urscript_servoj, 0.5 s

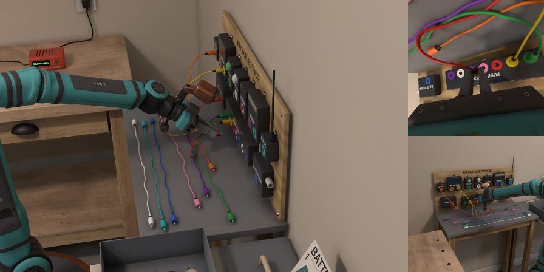R joints -35 -9 121 -62 33 79, 642 271 83, 83 -2 -56, 1 100 -1, 13. Camera 698 -1391 1088, -4 85 -52, 100 3 -3
servoj([-0.6064, -0.1500, 2.1100, -1.0835, 0.5829, 1.3741])
rq_move(224)

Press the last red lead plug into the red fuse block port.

servoj([-0.5924, -0.1098, 2.0991, -1.0339, 0.3754, 1.2202])
rq_move(254)
